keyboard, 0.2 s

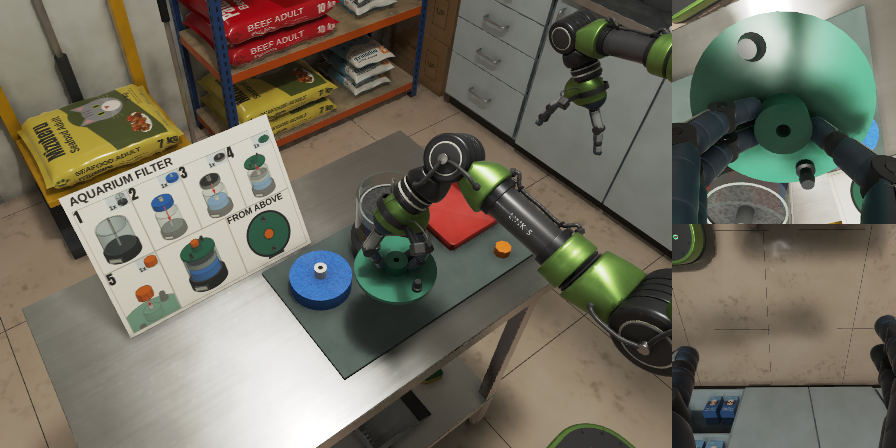R 545 828 1041, 0 100 0, -65 0 76, 126, tips 0 -75 146, 12 74 147, -12 74 147. L 106 771 617, 0 100 0, -98 0 -17, 31, tips 0 25 145, 12 -24 147, -12 -23 146. Base. Camera 966, 0 74 67, 100 0 0

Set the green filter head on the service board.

L> f46 w4 x15
